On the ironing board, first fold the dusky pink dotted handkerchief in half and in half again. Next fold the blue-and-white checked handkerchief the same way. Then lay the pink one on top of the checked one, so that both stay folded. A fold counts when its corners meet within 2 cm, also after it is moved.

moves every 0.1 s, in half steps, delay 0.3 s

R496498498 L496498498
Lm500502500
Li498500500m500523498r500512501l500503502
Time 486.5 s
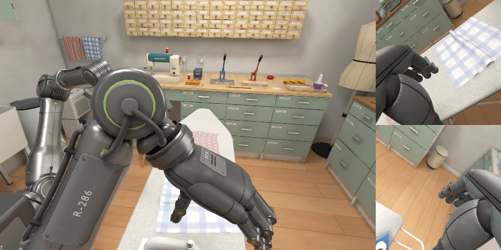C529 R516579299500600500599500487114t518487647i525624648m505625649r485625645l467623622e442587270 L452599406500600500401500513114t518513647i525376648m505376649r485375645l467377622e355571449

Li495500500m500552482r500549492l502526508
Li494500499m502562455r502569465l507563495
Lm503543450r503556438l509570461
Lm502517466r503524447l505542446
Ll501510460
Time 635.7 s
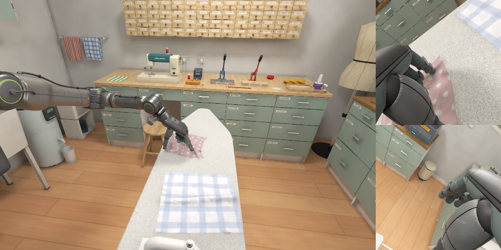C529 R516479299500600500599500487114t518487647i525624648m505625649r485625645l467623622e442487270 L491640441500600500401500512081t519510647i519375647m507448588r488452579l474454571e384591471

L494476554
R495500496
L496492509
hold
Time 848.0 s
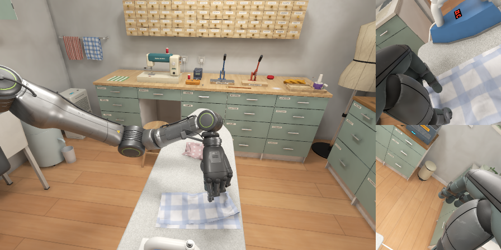C529 R516479299500600500599500487114t518487647i525624648m505625649r485625645l467623622e442488270 L522635365500600500485500599014t518467649i518421649m508448588r488452579l475453571e447611408

L515500500501492498500m500500501
L515500500501490498500m500500501r500500501
L515502500500490500500
L516502498500490500500
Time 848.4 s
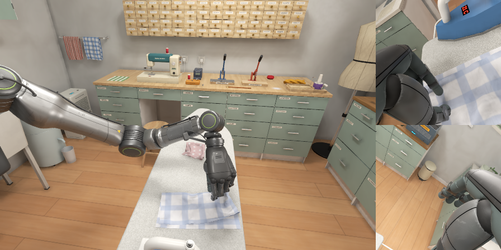C529 R516479299500600500599500487114t518487647i525624648m505625649r485625645l467623622e442488270 L525635365500600499481501598009t518464648i518425649m507448588r488452578l474454571e448610407

L516502498500492500500
L516500498500492500500
L515500500501492498500
L515500500501490498500
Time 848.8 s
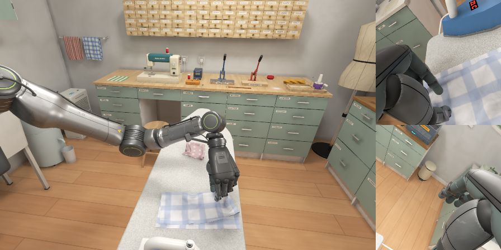C529 R516479299500600500599500487114t518487647i525624648m505625649r485625645l467623622e442488270 L528636365500600499476501597011t518465648i518424649m507448589r488452579l474454571e448610407

L515500500501490498500
L516500498500492500500
L516500498500492500500
L516500498500492500500
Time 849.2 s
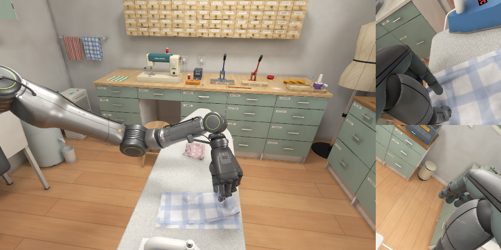C529 R516479299500600500599500487114t518487647i525624648m505625649r485625645l467623622e443488270 L531636366500600499472501596011t518465648i518424649m507448589r488452579l474454571e449609406

L516500498500490500500
L515500500499490497500
L515504500499490497500
L515510500501490498500
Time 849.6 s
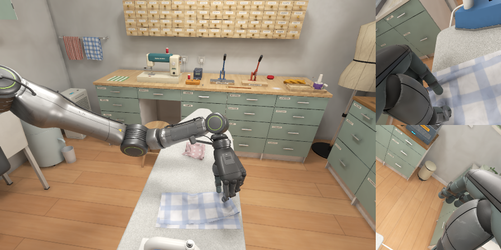C529 R516479299500600500599500487114t518487647i525624648m505625649r485625645l467623622e442488270 L534637366500600499468501595011t518465648i518424649m507448589r488452579l474454571e450608405

L515518500500492500500
L512526499
L505534498
L501538498
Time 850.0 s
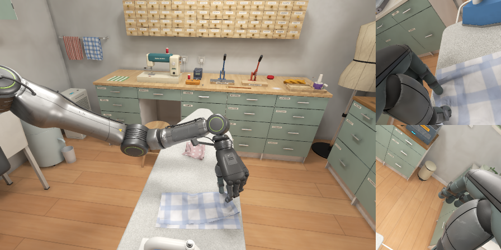C529 R516479299500600500599500487114t518487647i525624648m505625649r485625645l467623622e443488270 L537638366500600499462501593011t518465648i518424649m507448589r488452579l474454571e451608404

L498538499
L496526498
L496514498
hold
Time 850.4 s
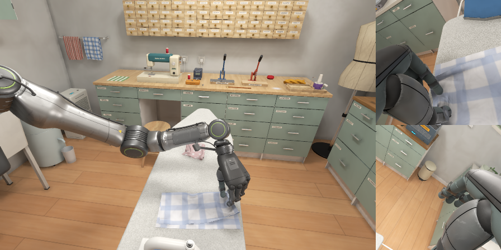C529 R516479299500600500599500487114t518487647i525624648m505625649r485625645l467623622e443488270 L538644366500600499461501592011t518465648i518424649m507448589r488452579l474454571e451608403

hold
hold
hold
L498500495t500503500i499497500
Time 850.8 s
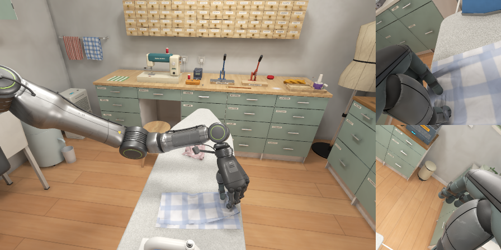C529 R516479299500600500599500487114t518487647i525624648m505625649r485625645l467623622e443488270 L538646366500600499461501592011t518465648i518424649m507448589r488452579l474454571e450609403

L499500493t500508500i500493500
L500500491t500513499i500490500
L500500491t500517499i500489500
L500500491t500519499i499486500
L500500491t500520499i499483500
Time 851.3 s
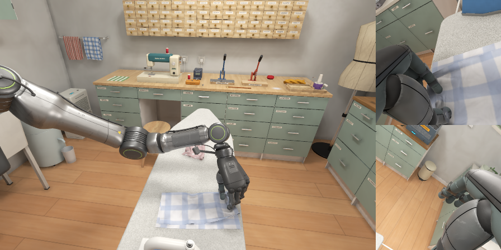C529 R516479299500600500599500487114t518487647i525624648m505625649r485625645l467623622e442488270 L538646365500600499461501592016t518468648i518420649m507448589r488452579l474454571e450609402

L501498492t500520499i499480499
L502498490t501519499i500480499
L502498490t500518499i500479498
L500498489t501514499i501489500
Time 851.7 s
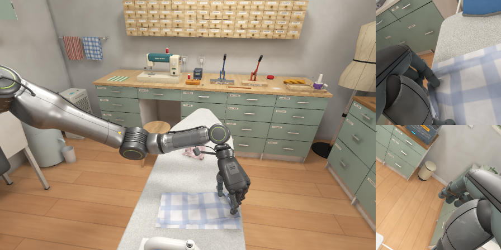C529 R516479299500600500599500487114t518487647i525624648m505625649r485625645l467623622e442488270 L539646364500600499461501592046t518490646i518404649m507448589r488452579l474454571e451609401

L500496491t500505501i500497501
L500496491t500496502i500503502
L500496491t499493502
L500496489t499494501
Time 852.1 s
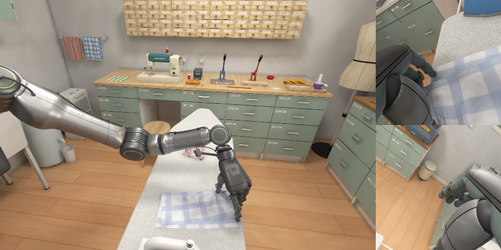C529 R516479299500600500599500487114t518487647i525624648m505625649r485625645l467623622e442488270 L539647363500600499461501592077t519510646i518382648m507448589r488452579l474454571e451609400

L500498489t500495501
L500498489
L500498489t500497501
L500498489t500497501
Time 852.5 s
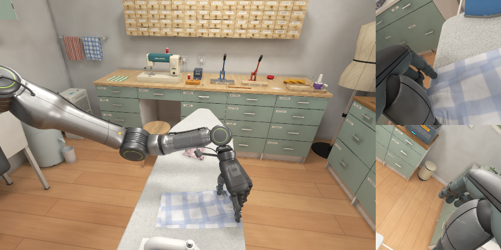C529 R516479299500600500599500487114t518487647i525624648m505625649r485625645l467623622e442488270 L540646362500600499461501592070t518505648i518386649m507448589r488452579l474454571e452609399

L500498489
L502498490t500496501
L502498490t500496500
L502498490
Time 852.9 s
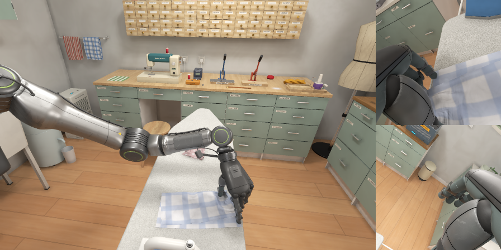C529 R516479299500600500599500487114t518487647i525624648m505625649r485625645l467623622e442488270 L540646361500600499461501592069t518504648i518386649m507448589r488452579l474454571e452609398

L500498491
L500498491
L500498491
L500498489t500499500
